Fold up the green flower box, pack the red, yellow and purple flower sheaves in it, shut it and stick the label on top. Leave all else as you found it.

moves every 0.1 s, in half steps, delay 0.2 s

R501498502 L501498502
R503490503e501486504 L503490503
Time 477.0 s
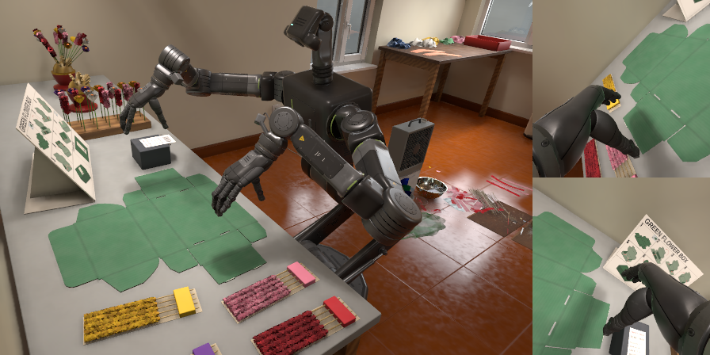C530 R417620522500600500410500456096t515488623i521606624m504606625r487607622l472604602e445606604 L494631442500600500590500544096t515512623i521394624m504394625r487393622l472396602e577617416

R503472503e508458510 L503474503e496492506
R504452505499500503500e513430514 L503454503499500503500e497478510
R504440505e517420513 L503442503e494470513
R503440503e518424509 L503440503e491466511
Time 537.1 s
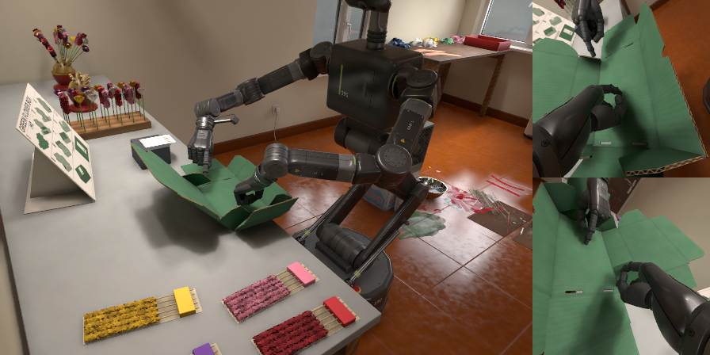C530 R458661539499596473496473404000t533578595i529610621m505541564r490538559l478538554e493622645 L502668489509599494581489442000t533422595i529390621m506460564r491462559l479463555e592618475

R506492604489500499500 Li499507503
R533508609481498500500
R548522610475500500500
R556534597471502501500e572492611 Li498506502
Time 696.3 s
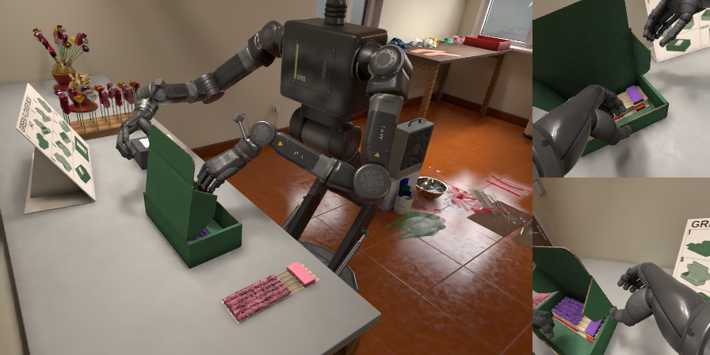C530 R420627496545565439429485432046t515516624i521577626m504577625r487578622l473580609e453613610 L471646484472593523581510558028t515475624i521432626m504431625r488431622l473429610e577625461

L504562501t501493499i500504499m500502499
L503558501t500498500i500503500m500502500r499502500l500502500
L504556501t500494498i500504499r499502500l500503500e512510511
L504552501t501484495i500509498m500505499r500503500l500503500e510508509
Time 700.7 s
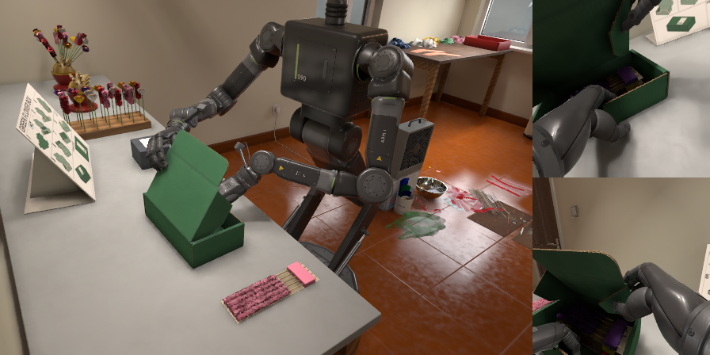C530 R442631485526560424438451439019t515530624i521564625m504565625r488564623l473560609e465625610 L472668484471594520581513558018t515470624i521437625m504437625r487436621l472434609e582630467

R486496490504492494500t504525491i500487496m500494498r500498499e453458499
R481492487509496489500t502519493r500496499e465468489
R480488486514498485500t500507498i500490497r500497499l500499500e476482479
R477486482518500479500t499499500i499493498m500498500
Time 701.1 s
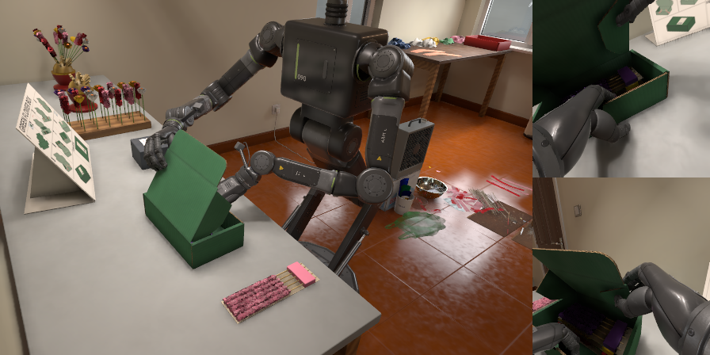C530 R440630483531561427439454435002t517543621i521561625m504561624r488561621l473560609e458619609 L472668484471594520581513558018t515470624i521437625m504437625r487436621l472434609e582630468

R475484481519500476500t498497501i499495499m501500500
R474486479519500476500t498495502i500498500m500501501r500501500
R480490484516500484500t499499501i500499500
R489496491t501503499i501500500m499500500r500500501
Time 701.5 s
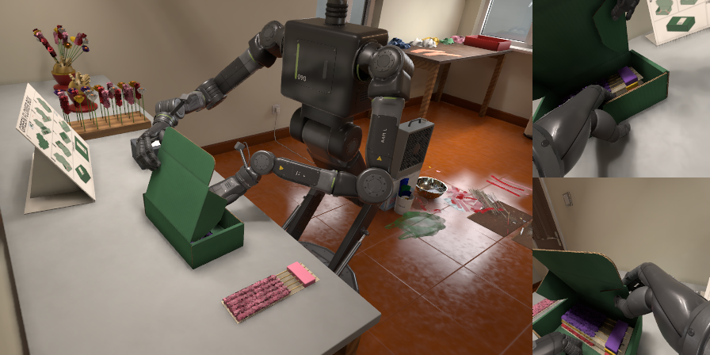C530 R436628480541564435434472431007t516538623i521560625m504561624r488560621l472559609e454616603 L472668484471594520581513558018t515470624i521437625m504437625r487436622l472434609e582630467

R496498495503500497500t501504498i500500499m500500499r500501500l500501500
R499500498t501503498i500501499m500501499r500501500l500502500
Rt501501499i500501499m500502499r500503500l500503500
Rt501499500i500502500m500503500r500503500l500504500 Lr499493503
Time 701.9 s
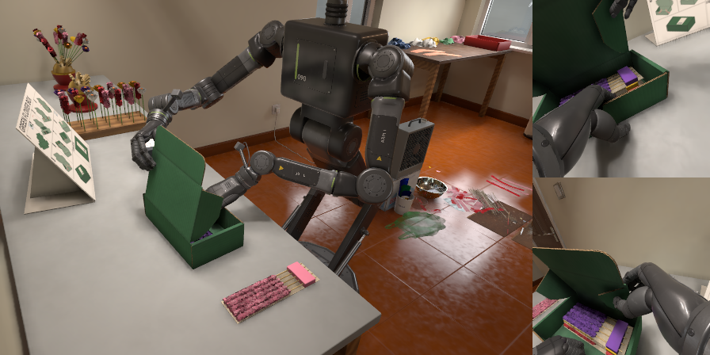C530 R435627479544565437433477430009t516538622i521562625m504562624r488561621l472560609e453615601 L472668484471594520581513558018t515470624i521437625m504437625r487436622l472434609e582630467

Rt500493501i500504500m500505501r500505500l500508500
Rt500490501i500504500r500504500
Rt500489502i500504500r500503500l500505500
Rt500490501i500502500
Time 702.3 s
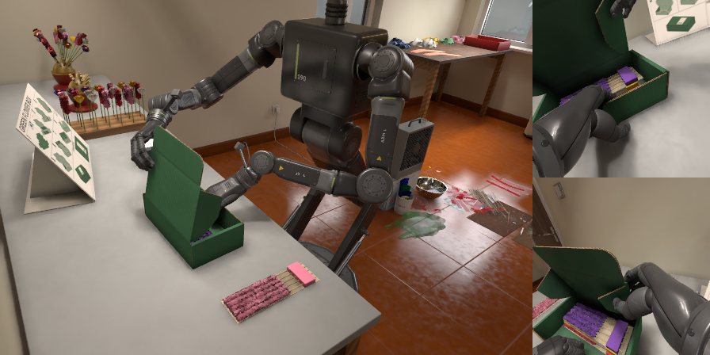C530 R435627480543565437433477430020t515532623i521567625m504567625r487566621l472568609e453615601 L472668484471594520581513558018t515470624i521437625m504437625r487436621l472434609e582630467

Rt500490501i500502500m500503500r500504500l500504500
R498502501t500492500
R498502505t500493500i500503500m500504500r500505500l500505500
R493502511
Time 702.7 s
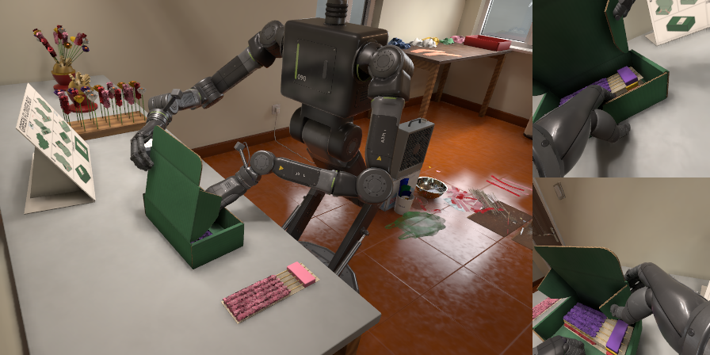C530 R435627480543565437433477430035t515519624i521570625m504570625r487570621l472572609e453615601 L472668484471594520581512558018t515470624i521437625m504437625r487436621l472434609e582630467

R489500517t500497500i500503500m500503500r500503500l500503500
R482500523t501500500
R476500529t500504500
R466502537t500505500
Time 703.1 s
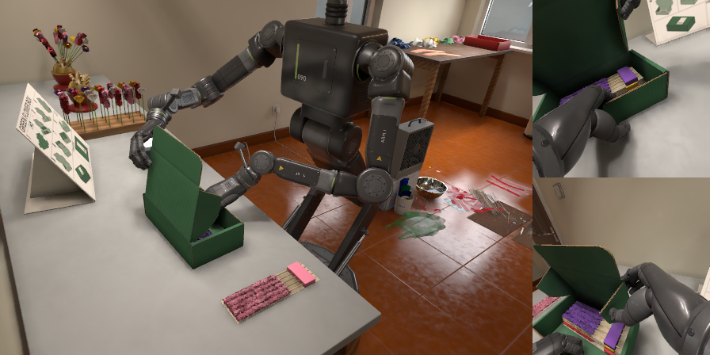C530 R433627483543565437433477430043t515515624i521573625m504573625r487573621l472575609e452614604 L472668484471594520581512558018t515470624i521437625m504437625r488436621l472434609e582630467

R462502543
R457502548
R466500537
R479500520
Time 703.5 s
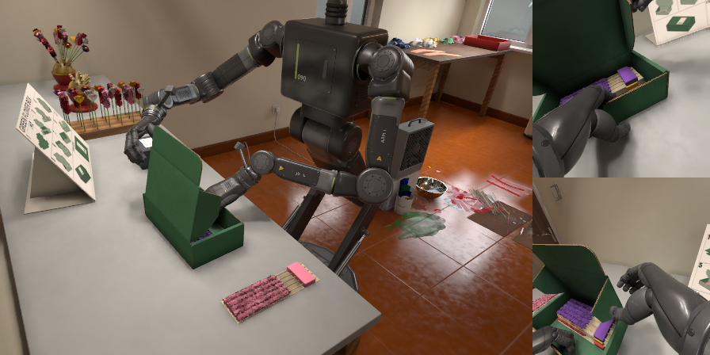C530 R427628491543565437433477430039t515520624i521573625m504573625r487574621l472576609e452611610 L472668484471594520581512558018t515470624i521437625m504437625r488436621l472434609e582630467

hold
hold
hold
hold
hold
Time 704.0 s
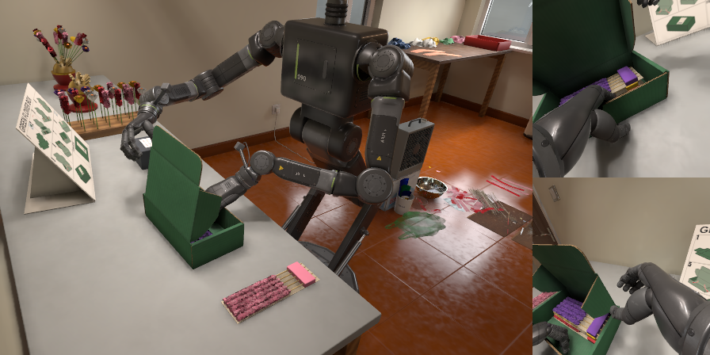C530 R424628494543565437433477430039t515520624i521573625m504573625r487574621l472576609e452611612 L472668484471594520581512558018t515470624i521437625m504437625r488436621l472434609e582630467

R498500494
R496502495
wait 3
R513498506506504504500t500505500i500496500m500495500r500496500l500495500 Lr499494504
R527496518510508511500
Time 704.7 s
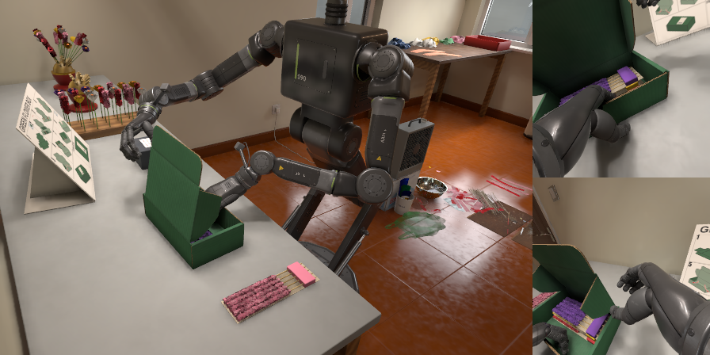C530 R424628494543565437433477430039t515520624i521573625m504573625r487574621l472576609e452611611 L472668484471594520581512558018t515470624i521437625m504437625r488436621l472434609e582630467

R546494531517514520500i500496500r500496500
R562494538520518523500t500505499
R567494534524520526500t501516496i499492499m501496499 L506526504r499493503
R565496529524522526500t500503500i500499500m501499500 Lr499493503
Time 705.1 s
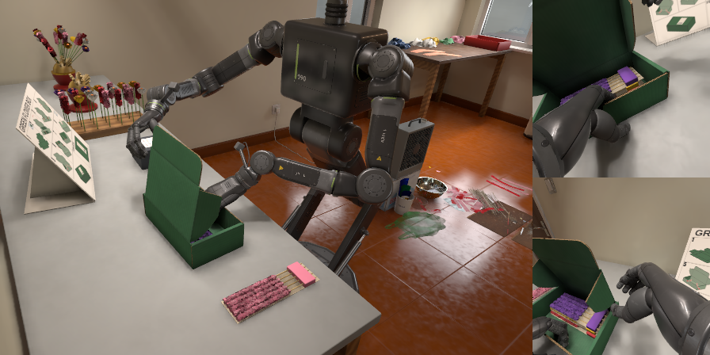C530 R430627498533573440430476432029t515524624i521569625m504569625r487570621l472571609e453608619 L471667484471594520581513558018t515470624i521437625m504437625r488437622l472434609e582630467

R563502512526522527500t501510498i500494499m500496499
R563512493526522527500t500491502i500504501m500502501
R567524467526522527500i500503501
R566532446524522526500
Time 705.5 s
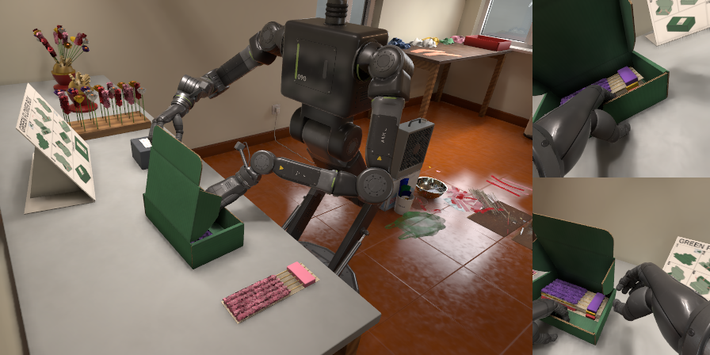C530 R442628504511586450425474439016t516534623i521564624m504566625r487569621l472571609e458616617 L472667484471594520581513558018t515470624i521437625m504437625r488436622l472434609e582630467

R569538428525522525500m500501500 Lr499494502
R563540419525520525500
R539532411523518524500
R507518409517514520500e523502380
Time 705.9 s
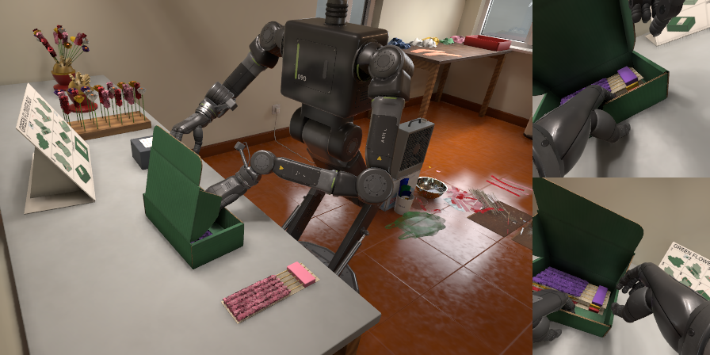C530 R454634494489593464421470446028t515525624i521568626m504568625r487569621l472571609e467628593 L472667484471594520581513558018t515470624i521437625m504437625r488436622l472434609e582630467

R479502425510508511500e502486413
R464494451
R466494480
R477496501500500500500
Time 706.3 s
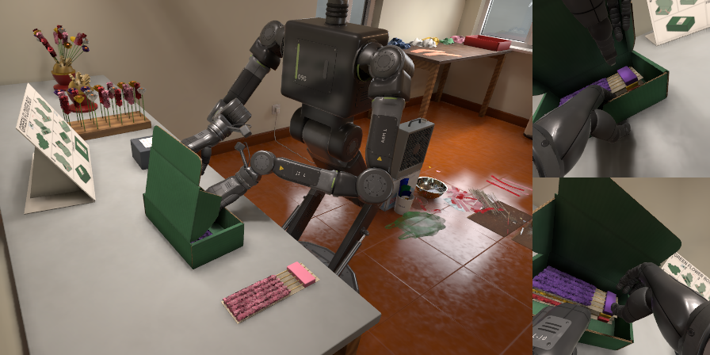C530 R455637479476594476420467449028t515525624i521568626m504568625r487569621l472571609e469628575 L472668484471594520581512557018t515470624i521437625m504437625r488436621l472434609e582630468

R487500511
R489500510
R492500507
hold
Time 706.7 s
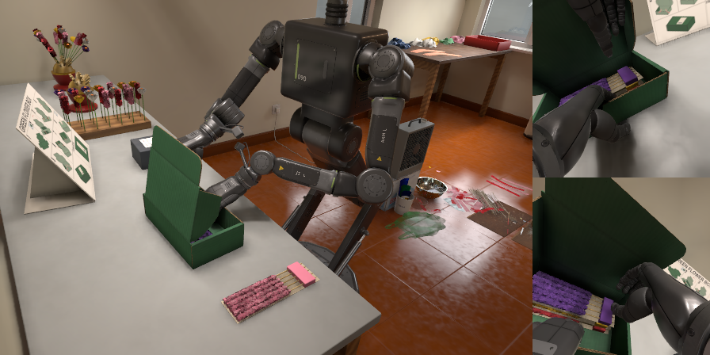C530 R451636479476594476421467449028t515525624i521568626m504568625r487569621l472571609e468627577 L472668484471594520581512558018t515470624i521437625m504437625r488436621l472434609e582630468

Lr499495503
hold
R502502493
R512502492
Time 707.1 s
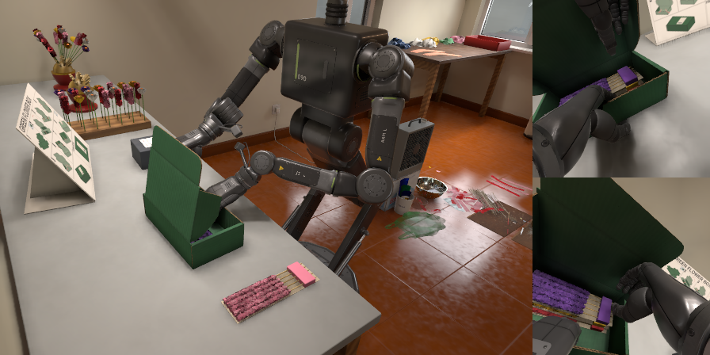C530 R450636480476594476421467449028t515525624i521568626m504568625r487569621l472571609e467627577 L472668484471594520581512557018t515470624i521437625m504437625r488436621l472434609e582630468

R538508512
R555514545499498498500t500497500i500503500m500503500r500502500l500503500
R533508573496496489500t500494500i500506500m500506500r500506500l500506500e499512572
R488492589493492479500 Lr498495503
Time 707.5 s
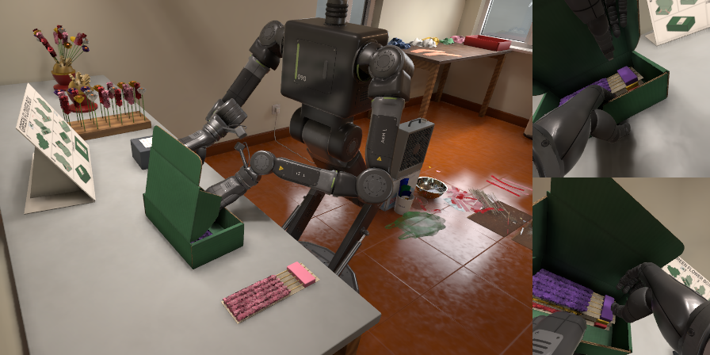C530 R456638482476594475421467449029t515525624i521569626m504569625r487569621l472571609e470629579 L472668484471594520581512557018t515470624i521437625m504437625r488436621l472434609e582630468

R449478591493490473500
R433474588492490471500
R429474577492488469500
R428476562491488467500 Lr499495503
